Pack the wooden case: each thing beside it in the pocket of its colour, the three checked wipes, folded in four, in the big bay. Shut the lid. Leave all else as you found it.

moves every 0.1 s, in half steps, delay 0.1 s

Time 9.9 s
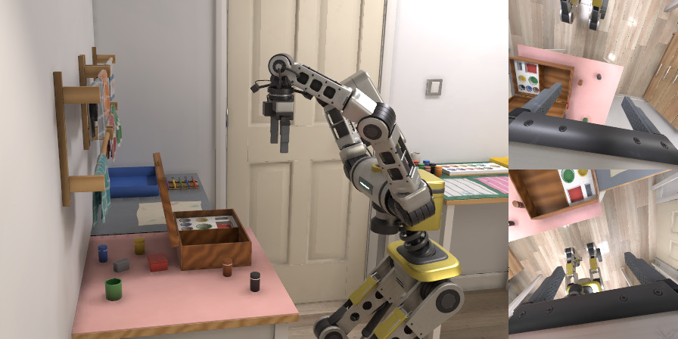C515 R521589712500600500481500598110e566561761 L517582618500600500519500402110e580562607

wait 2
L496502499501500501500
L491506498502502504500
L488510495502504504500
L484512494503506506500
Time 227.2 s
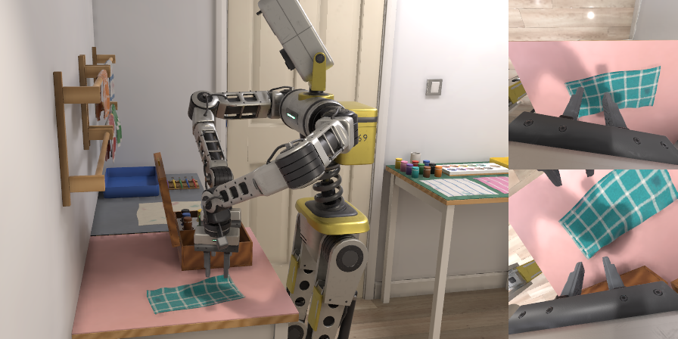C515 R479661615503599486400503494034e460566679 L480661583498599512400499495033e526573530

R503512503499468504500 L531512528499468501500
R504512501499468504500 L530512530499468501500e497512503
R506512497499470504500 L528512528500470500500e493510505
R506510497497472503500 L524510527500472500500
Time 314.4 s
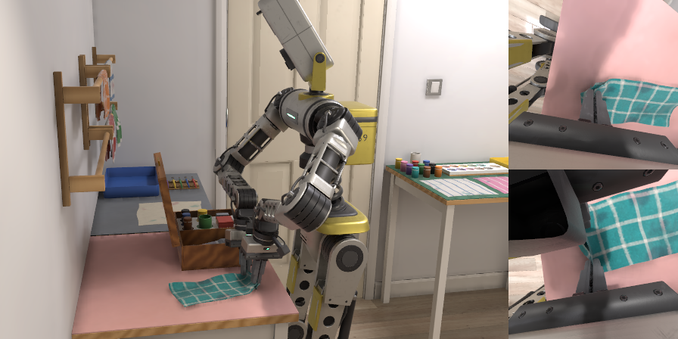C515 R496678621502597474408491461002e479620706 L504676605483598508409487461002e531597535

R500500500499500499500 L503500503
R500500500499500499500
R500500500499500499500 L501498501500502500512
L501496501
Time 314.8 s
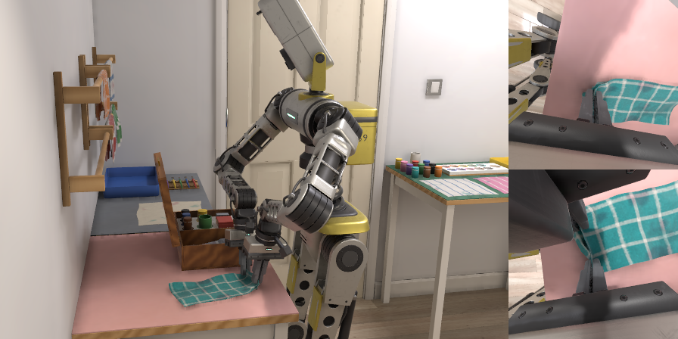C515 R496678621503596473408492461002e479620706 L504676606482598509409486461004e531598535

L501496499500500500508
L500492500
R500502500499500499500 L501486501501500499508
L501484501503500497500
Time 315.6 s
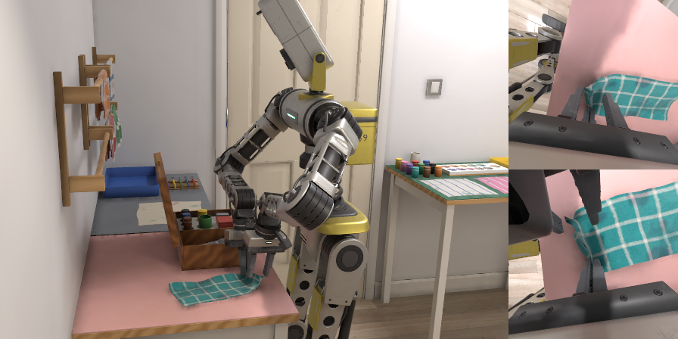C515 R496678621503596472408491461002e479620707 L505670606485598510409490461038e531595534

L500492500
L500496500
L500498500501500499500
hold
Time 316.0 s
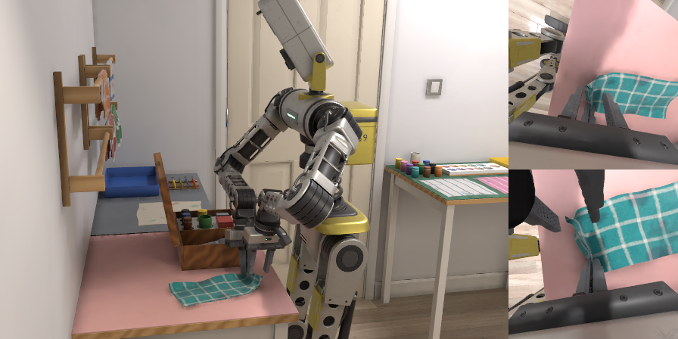C515 R496678621503596472408491461002e479620707 L505669606486598511408491461038e531594534

hold
hold
L499504501500496500500e494498500
L499508504503492500500
L499512507504492498500
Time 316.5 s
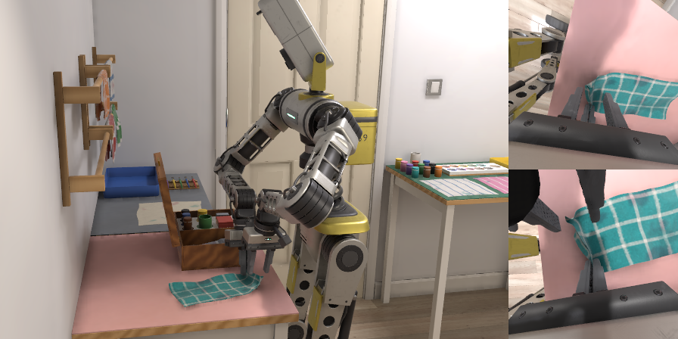C515 R496678621503596472408491461002e479620707 L505669607486598511409491459038e531594534

L497514506504492498500
L497514506504494498500
L499514504
L500516503503500500500
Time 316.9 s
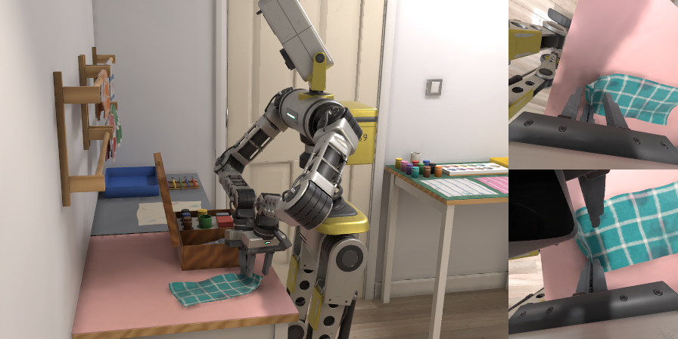C515 R496678621503596472408491461002e479620707 L504672608486598513411494454038e531596535

L500516503
L500516503
L497516503
L499514501501500501500
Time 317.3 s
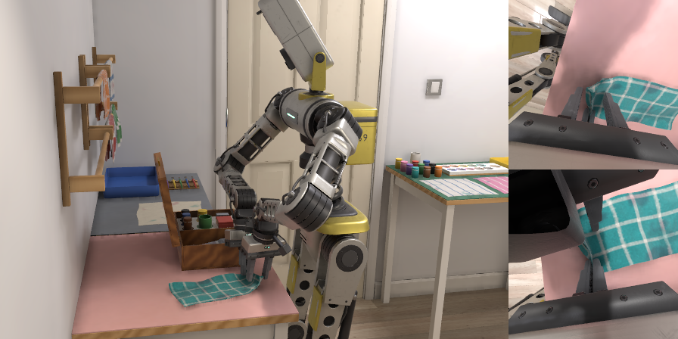C515 R496678621503596472408491461002e479620707 L504676608486598514411494454038e531597535

L499514501
L500514500
L500512500
L499510499
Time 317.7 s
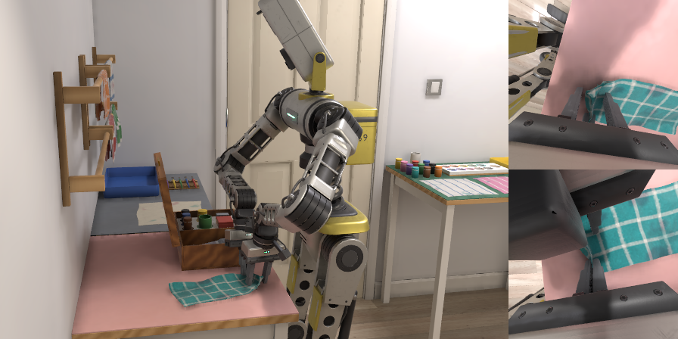C515 R496678621503596472408491461002e479620707 L504679609486598515411494454038e531599536

L497506500
L499506501
R500500500
hold
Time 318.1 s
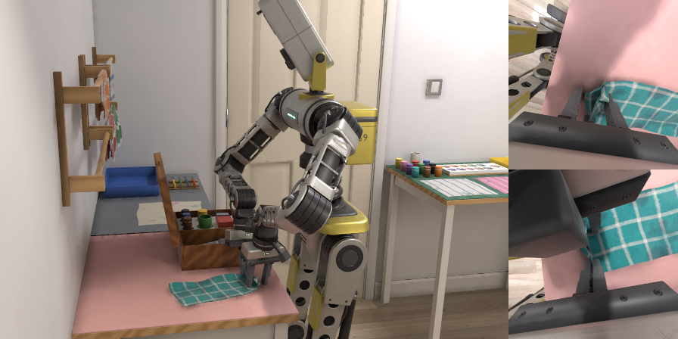C515 R496678621503596472408491461002e479620707 L504679609486598515411495454038e531599536

hold
L497506500500492503497
L496506502500484503493
L492506500502482504500
L486506501500486506494
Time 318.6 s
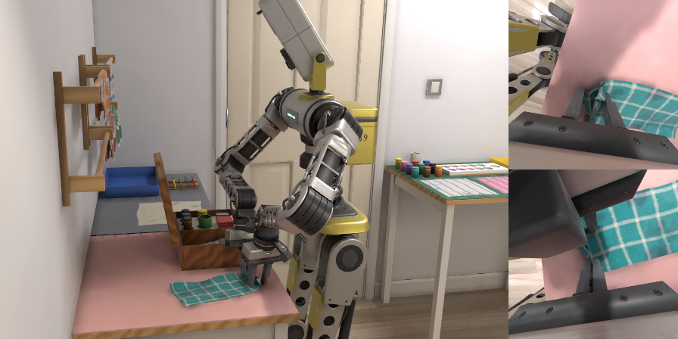C515 R496678621503596472408491461002e479620707 L505679609485598514415495448032e532600536

L484506499
L484506499497496506492
L483506498
L489506498499498507500
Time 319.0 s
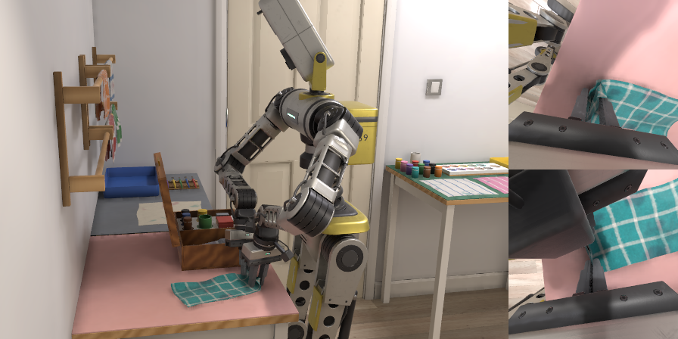C515 R496678621503596472408491461002e479620707 L503679608483598512417493445020e532600537

hold
L489506498
hold
hold
L486506498499498504494
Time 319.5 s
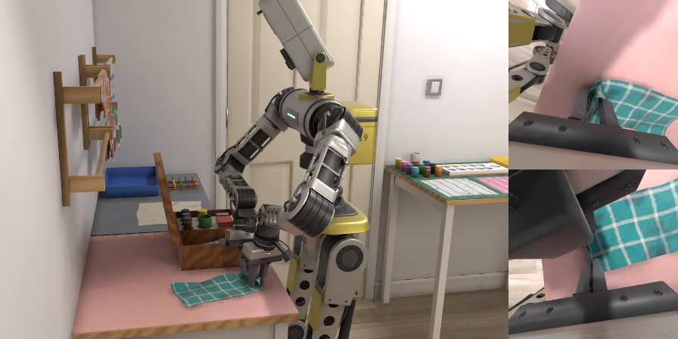C515 R496678621503596472408491461002e479620707 L503679608482598513417492444020e532600537

L484504496499498504490
hold
L494504497499500504494
L497504497500500503494
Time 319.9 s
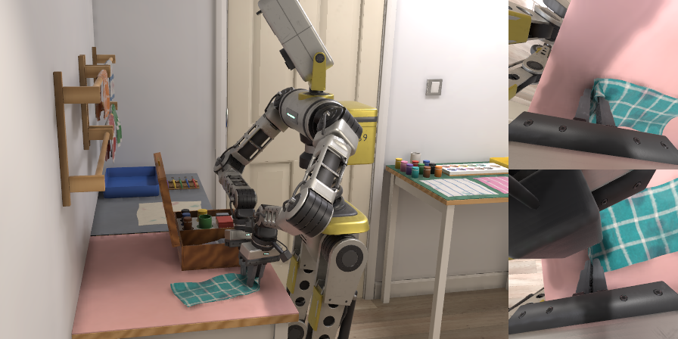C515 R496678621503596472408491461002e479620707 L501679608480597512418490444005e532600537

L500506497500500500500
L500506497
L501506499
hold
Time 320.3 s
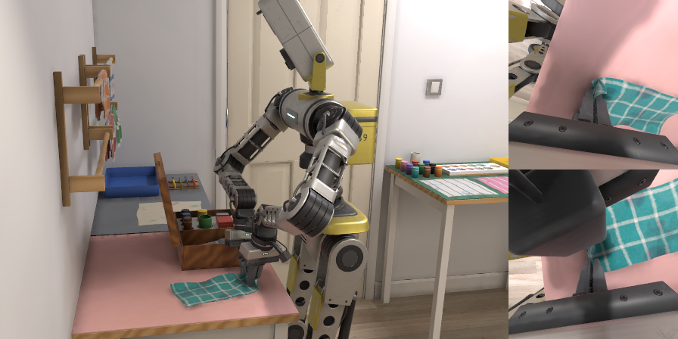C515 R496678621503596472408491461002e479620707 L501679607480597512418490444003e532600536

hold
R500496500500496500500 L501500499499502499500
R499492499500494500500 L501496499497504500500
R497486497501494499500 L500490497497506500500
R497482497501494499500 L498484496499506499500
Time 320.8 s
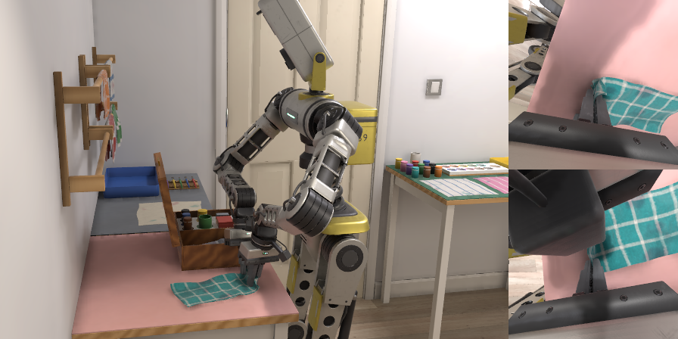C515 R496676621504596472410492458002e478619707 L501678607480597511416489447003e532600536

R496476496503494500500 L495478493499506499500
R493472493503496500500 L492474490497508500500
R490468493501496501500 L491472489497508497500
R488468492500496503500 L488470489497508497500e488476492
